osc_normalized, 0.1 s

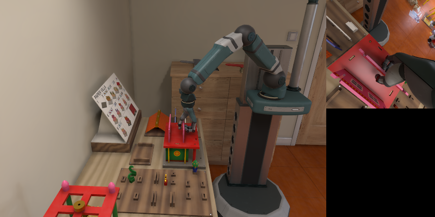R 286 -509 148, 1 -60 -80, -2 80 -60, 3, tips 18 46 121, 23 64 94, 5 66 99. Base. Camera 1347 -526 745, -91 -6 -42, -6 100 -1

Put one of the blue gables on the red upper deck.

[0.002, 0.014, 0.019, 0.000, 0.000, 0.000, 0.83, 0.000, 0.000, 0.000, 0.000, 0.000, 0.000, 0.000, 0.000, 0.000, 0.000, 0.000, 0.000]
